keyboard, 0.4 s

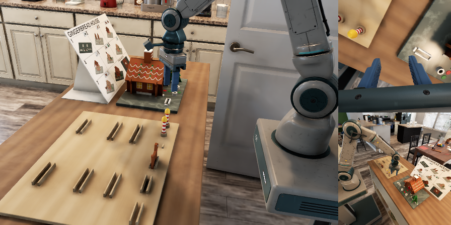R 28 387 933, 0 100 1, -44 -1 90, 48. Base. Camera 513, 3 47 88, 100 -6 0

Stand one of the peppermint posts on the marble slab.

> a6 f13 s75 q8
